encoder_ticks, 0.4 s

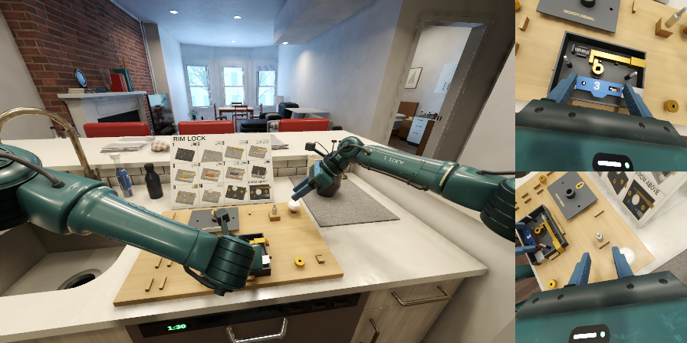R joints 97 44 -96 68 -54 63 -51, 619 -203 1047, 25 61 -76, 92 -39 -1, 39. L joints 107 12 -114 117 -125 78 115, 454 3 972, 66 0 -75, 0 -100 1, 83. Torso joints 397. Base. Camera 121 -12 1359, 90 -11 -41, -13 -99 0
3147,2551,961,2823,1428,2760,1469,39,3264,2182,752,3382,621,2931,3354,83,397,0,0,2048

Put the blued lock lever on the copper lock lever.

3147,2551,961,2823,1428,2760,1469,39,3256,2182,745,3381,611,2930,3359,73,397,0,0,2048
